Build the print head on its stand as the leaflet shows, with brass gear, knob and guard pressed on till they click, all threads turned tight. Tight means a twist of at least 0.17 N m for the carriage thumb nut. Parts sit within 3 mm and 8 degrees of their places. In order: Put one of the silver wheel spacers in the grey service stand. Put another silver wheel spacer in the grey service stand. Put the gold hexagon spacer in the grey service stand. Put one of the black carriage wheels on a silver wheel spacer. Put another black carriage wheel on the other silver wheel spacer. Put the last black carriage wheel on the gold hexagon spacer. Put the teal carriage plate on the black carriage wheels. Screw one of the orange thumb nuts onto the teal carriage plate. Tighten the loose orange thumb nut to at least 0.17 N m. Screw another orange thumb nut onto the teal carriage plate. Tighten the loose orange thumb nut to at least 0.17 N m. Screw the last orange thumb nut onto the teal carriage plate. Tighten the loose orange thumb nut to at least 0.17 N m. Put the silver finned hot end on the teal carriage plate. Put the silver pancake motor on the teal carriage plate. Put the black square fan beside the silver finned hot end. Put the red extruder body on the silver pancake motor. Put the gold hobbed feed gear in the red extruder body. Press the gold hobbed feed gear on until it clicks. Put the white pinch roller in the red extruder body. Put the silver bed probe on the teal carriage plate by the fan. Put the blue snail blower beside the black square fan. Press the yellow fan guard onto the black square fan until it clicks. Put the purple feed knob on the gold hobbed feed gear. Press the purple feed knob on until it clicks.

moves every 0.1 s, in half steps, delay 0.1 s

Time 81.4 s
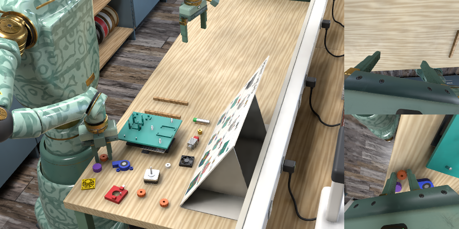C538 R429764535499600500598501520023e379688488 L506731663500600500440500420110e472672727

hold
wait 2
R500476500
R500450502
R502428502
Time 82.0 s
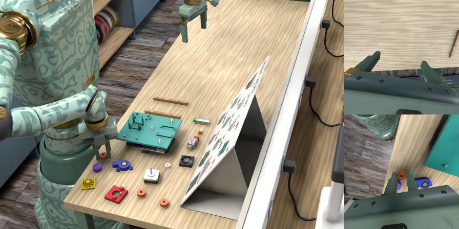C538 R429759535500600500598500520023e378686487 L506731663500600500440500420110e472672727

R509414505500498500500
R527412513500494502500
R546420524500488502500
R569442532500484500500
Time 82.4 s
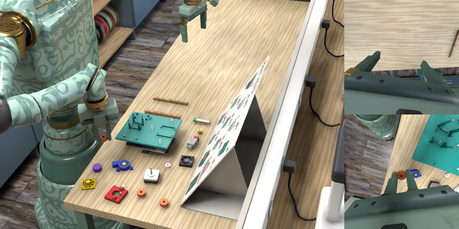C538 R434742538499600500597501525023e384679487 L506731663500600500440500420110e472672727

R584466540500482500500
R591486545500482500500
R593498545500480500500
R595504546500478498500
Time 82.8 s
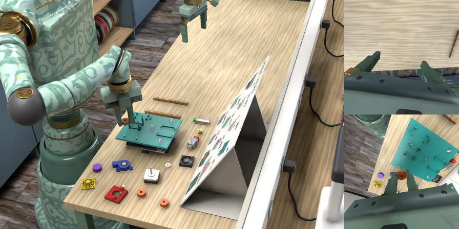C538 R453738546498600500593502538023e405679494 L506731663500600500440500420110e472672727

R595506546500480498500
R593506545500482498500
R592506543500482498500
R580514538500484496500
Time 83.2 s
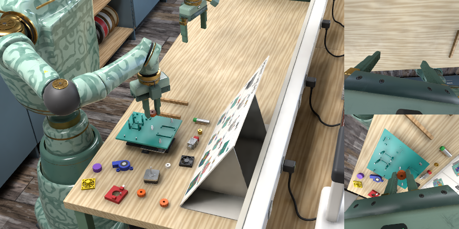C538 R474739556498600500586502551023e423681506 L506731663500600500440500420110e472672727

R565526530500490496500
R538536517500494498500
R513536506
R500524498
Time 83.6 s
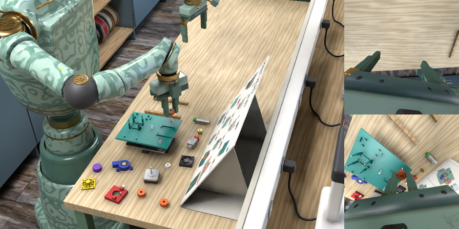C538 R483745561499600500583501555023e429686514 L506731663500600500440500420110e472672727

R498508498
hold
hold
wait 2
R498500498
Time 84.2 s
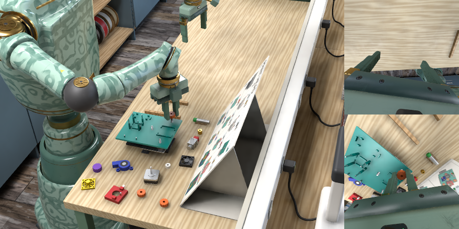C538 R483746560499600500583501555023e428687514 L506731663500600500440500420110e472672727

hold
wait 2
R498500502
R500502502
R500504502
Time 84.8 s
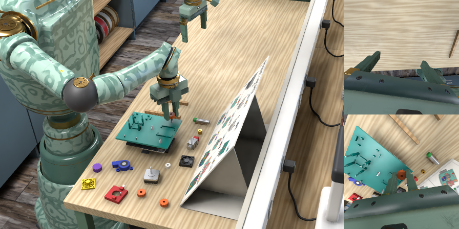C538 R483747560499600500583501555023e428687514 L506731663500600500440500420110e472672727

R500508500
R498510500
R498510500
R498510500
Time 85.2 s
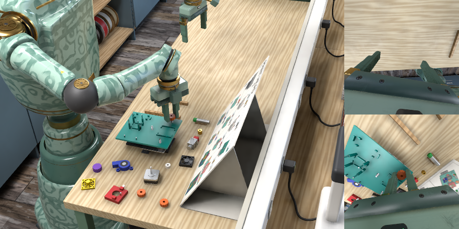C538 R483749560499600500583501555023e428688514 L506731663500600500440500420110e472672727

R500510500
R500508500
R498498500
hold
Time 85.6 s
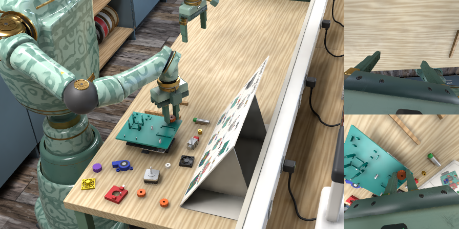C538 R483750561499600500583501555023e428689514 L506731663500600500440500420110e472672727

hold
hold
hold
hold
R498498498498546500490
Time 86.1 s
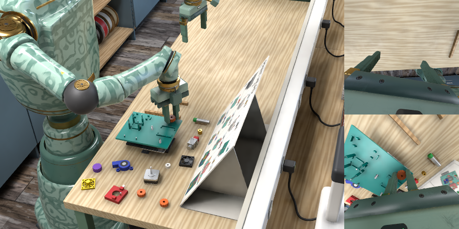C538 R483750561499600500583501555023e428689514 L506731663500600500440500420110e472672727

R498498498498592500500
R498498498500612500500
R498498498500614500500
R498498500500614500500
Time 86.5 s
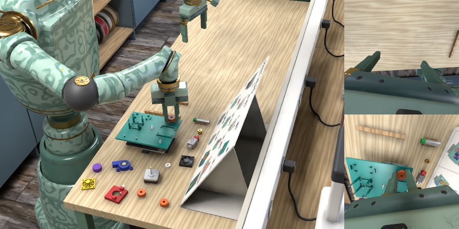C538 R483750561500600500599500484022e429685514 L506731663500600500440500420110e472672727

R498498500500612500500
R498498500500612500500
R498498500500612500500
R498498500500614500500
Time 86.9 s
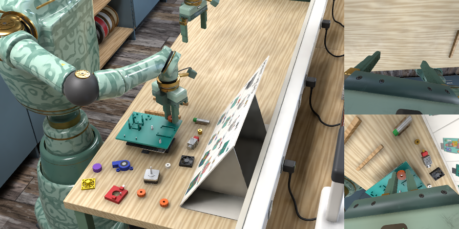C538 R483750560500600500563500422022e429682514 L506731663500600500440500420110e472672727

R498498500500614500500
R498498500500612500500
R498498500500612500500
R498498500500612500500
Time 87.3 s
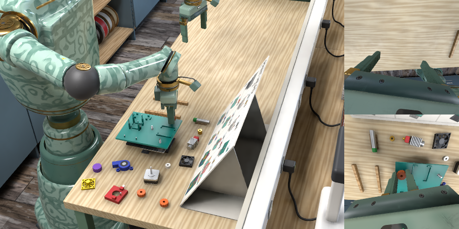C538 R483750560500600499474499403022e431676514 L506731663500600500440500420110e472672727

R498498500500612500500
R498498500500612500500
R498498500500608500500
R500498500500582500500
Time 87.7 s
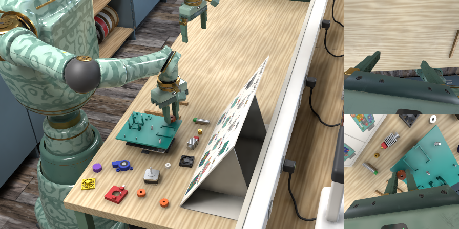C538 R483750560499600499417499445022e432672515 L506731663500600500440500420110e472672727

R500498500500554500500
R500498500500540498500
R500498500500538498500
R500498500500536500500
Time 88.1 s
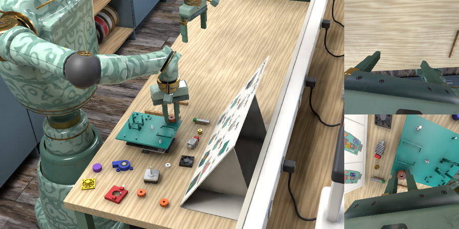C538 R483750560499600499401499486022e432669516 L506731663500600500440500420110e472672727

R500498500500534500511
R500498500500522498500
hold
R498498500
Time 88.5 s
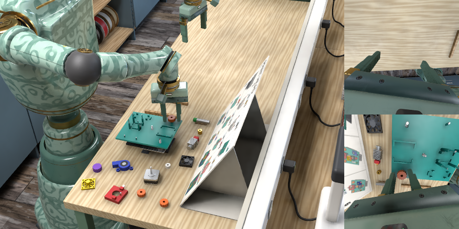C538 R483750560500600499400500503033e433668516 L506731663500600500440500420110e472672727

hold
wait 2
R498500500500456500500
R498500500500412502500
R500500500500394500500
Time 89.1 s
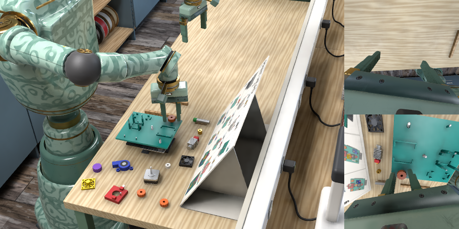C538 R483750560500600499402500481033e432670516 L506731663500600500440500420110e472672727

R500500500500394500500
R498498500500394500500
R498498500500394500500
R498500500500394500500
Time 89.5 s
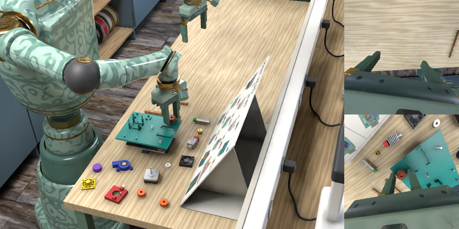C538 R483750560500600500436499423033e431674515 L506731663500600500440500420110e472672727

R500500500498392500500
R500500500498392500500
R500500502500394500500
R498500500500394500500
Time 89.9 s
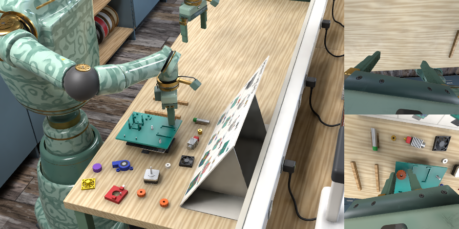C538 R483750560500600499520499402033e430679514 L506731663500600500440500420110e472672727

R498500500500394500500
R500498500500394500500
R500500500498394500500
R498500500498392500500
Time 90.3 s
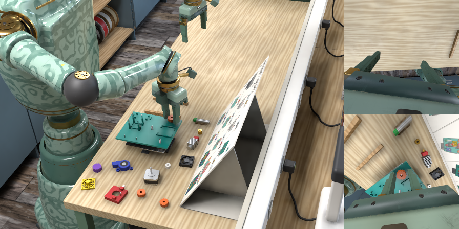C538 R483750560499600500578500437033e429683514 L506731663500600500440500420110e472672727

R498500502500392500500
R498498500500394500500
R500498500500394500500
R500500500500394500500
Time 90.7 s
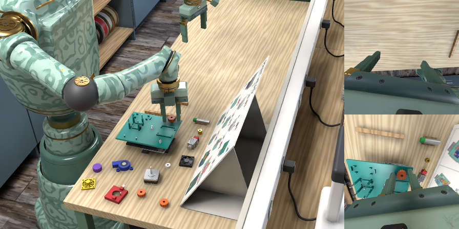C538 R483750560499600500598501521033e428688514 L506731663500600500440500420110e472672727

R498500500500394500500
R498500500500394500500
R500498500500392500500
R500500500500392500500
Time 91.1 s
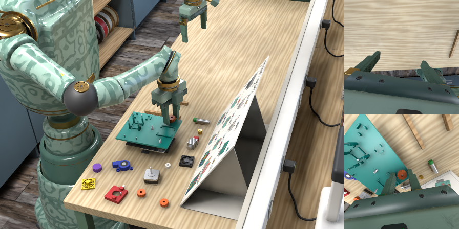C538 R483750560499600500562501579033e428691514 L506731663500600500440500420110e472672727

R498500500500394500500
R498500500500394498500
R500498502500394498500
R498500500500394500500
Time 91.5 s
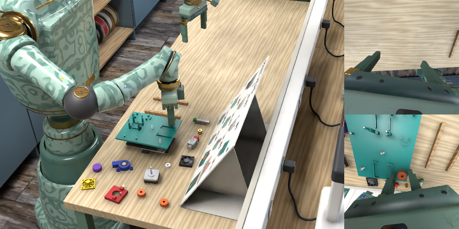C538 R483750560500600499477500597033e427696515 L506731663500600500440500420110e472672727

R500500500500394500500
R500500500500392500500
R498500500500400500500
R498498500500438500500
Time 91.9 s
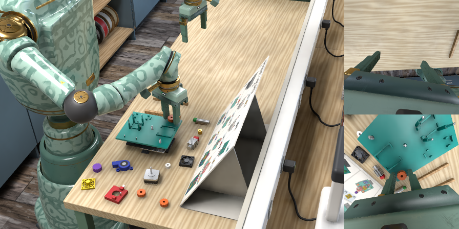C538 R483750560500600499420500560033e426699516 L506731663500600500440500420110e472672727

R498498500500478500500
hold
R500500500500500500479
hold
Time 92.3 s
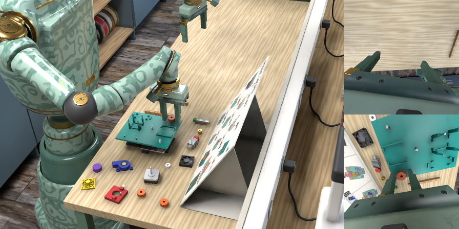C538 R483750560499600500407500536033e426700517 L506731663500600500440500420110e472672727

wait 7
R500498502
hold
hold
R500498502500544500500
R500498502500590500500
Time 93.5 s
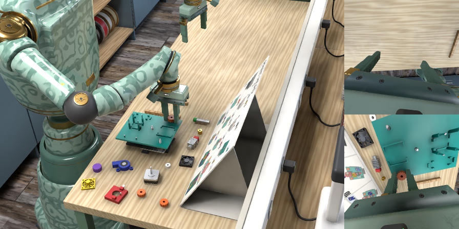C538 R483750560499600499407500536024e426700517 L506731663500600500440500420110e472672727

R500498502500608500500
R500498502500608500500
R500498502500608500500
R502498502500610500500
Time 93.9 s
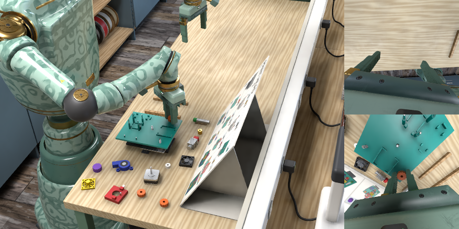C538 R483750560499600500462500592024e427695515 L506731663500600500440500420110e472672727

R502498500500610500500
R502498500500608500500
R502498500500608500500
R502498500500610500500
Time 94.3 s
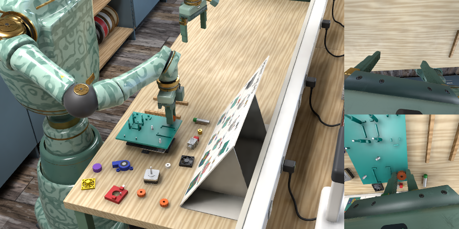C538 R483750561499600500540501592024e428691515 L506731663500600500440500420110e472672727

R502498498500610500500
R500498498500608500500
R500498498500608500500
R500498498500610500500
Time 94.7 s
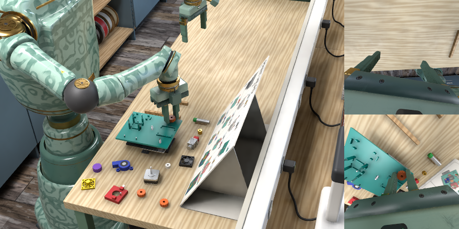C538 R483750561499600500590501544024e428688514 L506731663500600500440500420110e472672727

R500498498500610500500
R500498498500608500500
R498498498500608500500
R498496498500608500500
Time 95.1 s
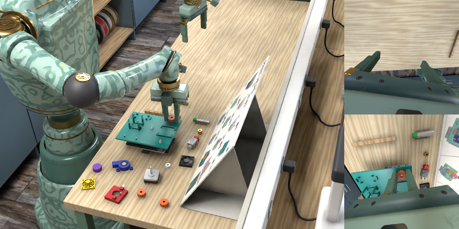C538 R483750561499600500590500457024e430683514 L506731663500600500440500420110e472672727

R498496498500608500500
R498496500498608500500
R496496500498608500500
R496496500500608500500
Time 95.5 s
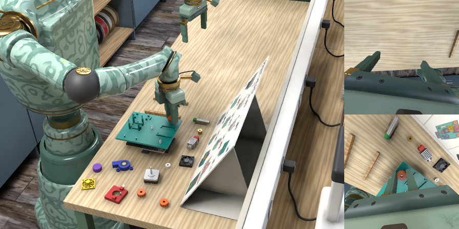C538 R483750561500600500531500405024e431678514 L506731663500600500440500420110e472672727

R496496500500608500500
R496496502500608500500
R496496502500608500500
R496496502500608500500
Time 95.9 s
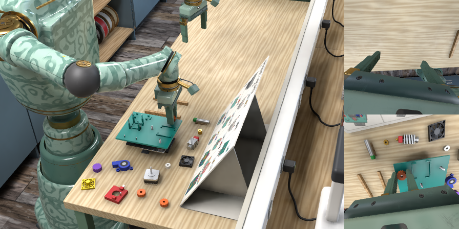C538 R483750560500600500454500411024e431674515 L506731663500600500440500420110e472672727

R498496504500608500500
R498496504500608500500
R498496504500608500500
R498496504500600500510
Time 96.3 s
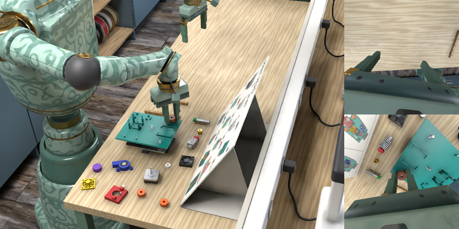C538 R483750560500600499407499462024e432670516 L506731663500600500440500420110e472672727

R500496504500562500509
R500496502500522500500
hold
hold
